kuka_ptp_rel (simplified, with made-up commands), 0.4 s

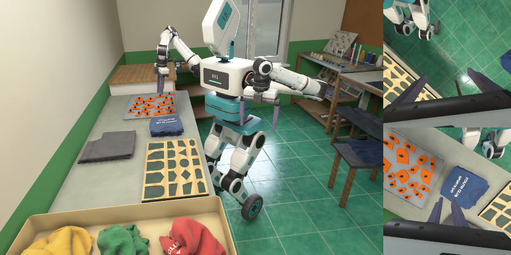R joints -13 134 34 124 -56 81 -116, 349 -286 1006, 9 -15 -98, 25 96 -12, 27. L joints 161 84 -131 112 -72 115 -129, 320 430 1014, 0 0 -100, -35 94 0, 128. Torso joints 274. Base. Camera 1172 1007 1529, -56 -69 -46, -76 65 -4

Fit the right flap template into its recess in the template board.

R: PTP_REL {A1 14.22, A2 0.09, A3 -17.15, A4 -2.02, A5 -4.71, A6 1.70, A7 0.74}
L: PTP_REL {A1 -0.03, A2 0.08, A3 -0.04, A4 0.07, A5 -0.07, A6 -0.05, A7 0.00}
